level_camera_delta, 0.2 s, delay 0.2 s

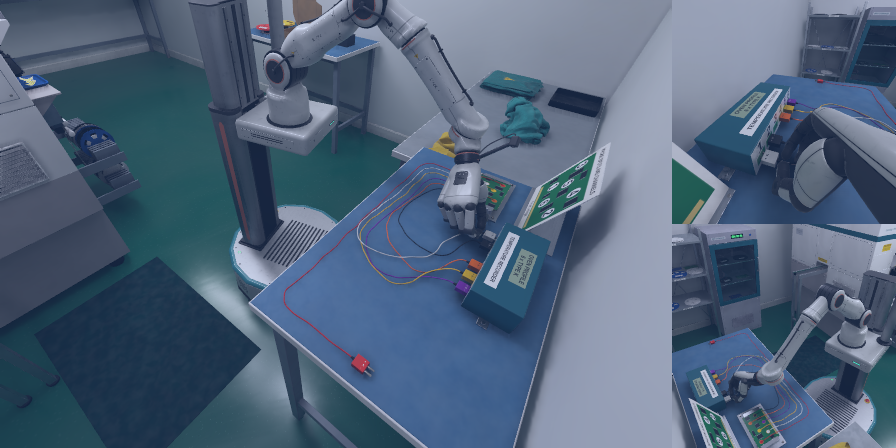R 418 597 587, 42 85 -32, -62 1 -78, 0, tips 25 53 153, 26 81 156, 9 62 104, -14 57 93, -30 55 84. Base. Camera 615, 2 70 71, 100 -3 0

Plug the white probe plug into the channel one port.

R506500496t500499500i500498500m500500501r499500501l501500501 B500500500
